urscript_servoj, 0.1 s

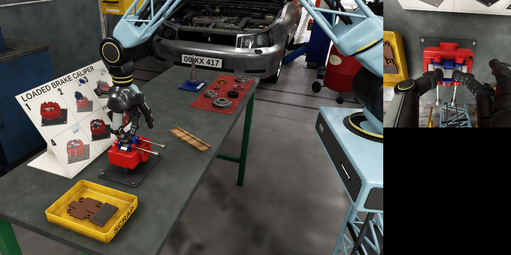R joints -2 41 -12 97 11 44 90, 757 -83 131, 0 -1 -100, -26 -97 1, 19, tips 0 -20 176, 30 95 176, 0 22 178, -30 94 176. Torso joints 573. Base. Camera 468 720 620, 9 -87 -48, -99 -11 2
servoj([-0.0402, 0.7140, -0.2177, 1.6882, 0.1962, 0.7627, 1.5629])
rq_move(223)
set_thumb([0.000, -0.020, 0.176])
set_index([0.030, 0.095, 0.176])
set_middle([0.000, 0.022, 0.178])
set_ring([-0.030, 0.094, 0.176])
set_torso([0.573])
set_base([0.000, 0.000, 0.0000])

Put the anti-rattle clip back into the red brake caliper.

servoj([-0.0659, 0.6788, -0.2356, 1.7059, 0.1784, 0.7937, 1.5848])
rq_move(218)
set_thumb([0.000, -0.023, 0.176])
set_index([0.030, 0.102, 0.172])
set_middle([0.000, 0.023, 0.178])
set_ring([-0.030, 0.101, 0.173])
